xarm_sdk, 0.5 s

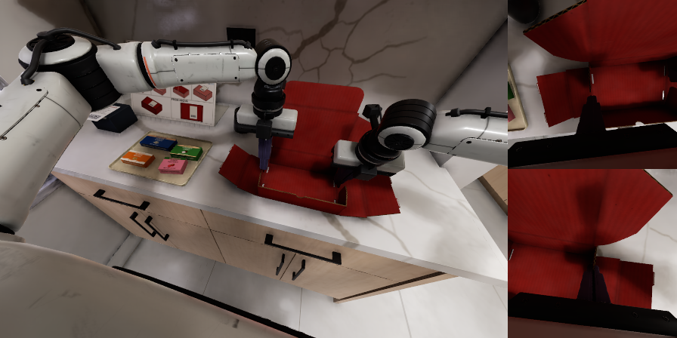R 519 -136 956, 36 2 -93, 4 -100 -1, 2. L 481 88 993, -1 0 -100, 4 -100 0, 0. Base. Head 16 48. Camera 145 22 1347, 65 19 -74, 28 -96 0
right.set_servo_cartesian([519.4, -135.6, 956.4, -179.7, -21.1, 1.9])
right.set_gripper_position(16)
left.set_servo_cartesian([480.8, 87.6, 993.0, -180.0, 0.4, 2.3])
left.set_gripper_position(0)
base.move(0.0, 0.0, 0.0)
head.move(16.0, 47.8)

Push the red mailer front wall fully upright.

right.set_servo_cartesian([519.2, -134.3, 949.9, -179.6, -20.1, 2.4])
right.set_gripper_position(21)
left.set_servo_cartesian([487.8, 88.2, 975.2, -180.0, 0.0, 2.3])
left.set_gripper_position(3)
base.move(0.0, 0.1, 0.0)
